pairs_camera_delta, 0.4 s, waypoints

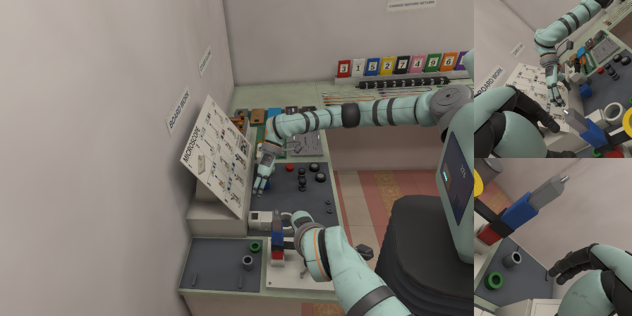R 83 96 963, -11 79 60, -45 50 -74, 63, tips 13 1 104, 18 77 106, 3 77 105. L 141 174 653, 6 59 80, 24 77 -59, 15, tips 13 -20 104, 12 -59 105, 6 -36 62. Base. Camera 1681, -12 -78 -62

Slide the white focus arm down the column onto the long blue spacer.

R: position x=+15 y=+102 z=+87 rotation rx=+6.4 ry=-19.6 rz=-7.1 thumb thumb_x=+0 thumb_y=+0 thumb_z=+0 index index_x=+0 index_y=+0 index_z=+0 middle middle_x=+0 middle_y=+0 middle_z=+0 | L: position x=+0 y=+0 z=+0 thumb thumb_x=+0 thumb_y=+0 thumb_z=+0 index index_x=+0 index_y=+0 index_z=+0 middle middle_x=+0 middle_y=+0 middle_z=+0 | base forward=+0 left=+0 turn_left=+0.0
